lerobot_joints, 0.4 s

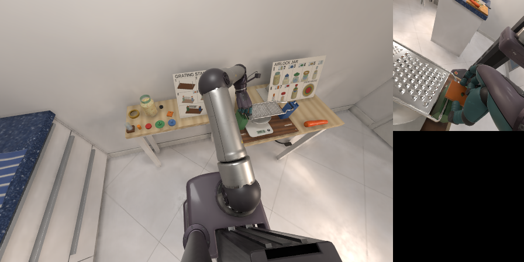R joints -10 60 -46 69 11 90 146, 513 -203 156, 1 -18 -98, -99 -13 1, 22, tips 17 21 106, 17 72 108, 6 44 67, -10 41 60, -22 41 54. Torso joints 696. Base. Camera 12 147 778, 53 -5 -85, -10 -99 0
{"j1.pos": -10.4, "j2.pos": 60.3, "j3.pos": -45.7, "j4.pos": 69.4, "j5.pos": 10.8, "j6.pos": 90.0, "j7.pos": 146.1, "grip.pos": 23, "thumb_x.pos": 16.9, "thumb_y.pos": 21.1, "thumb_z.pos": 106.5, "index_x.pos": 16.6, "index_y.pos": 72.0, "index_z.pos": 107.7, "middle_x.pos": 6.4, "middle_y.pos": 44.2, "middle_z.pos": 67.3, "ring_x.pos": -9.9, "ring_y.pos": 41.3, "ring_z.pos": 59.7, "little_x.pos": -21.7, "little_y.pos": 40.7, "little_z.pos": 53.9, "t1.pos": 696.2, "forward.pos": 0.0, "left.pos": 0.0, "turn_left.pos": 0.0}

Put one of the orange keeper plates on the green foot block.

{"j1.pos": -10.5, "j2.pos": 62.1, "j3.pos": -45.5, "j4.pos": 69.1, "j5.pos": 10.9, "j6.pos": 89.3, "j7.pos": 147.1, "grip.pos": 19, "thumb_x.pos": 16.9, "thumb_y.pos": 22.9, "thumb_z.pos": 105.7, "index_x.pos": 17.0, "index_y.pos": 68.8, "index_z.pos": 106.6, "middle_x.pos": 6.4, "middle_y.pos": 44.3, "middle_z.pos": 66.9, "ring_x.pos": -10.0, "ring_y.pos": 41.3, "ring_z.pos": 59.8, "little_x.pos": -21.5, "little_y.pos": 41.5, "little_z.pos": 53.0, "t1.pos": 696.2, "forward.pos": 0.1, "left.pos": -0.2, "turn_left.pos": 0.0}
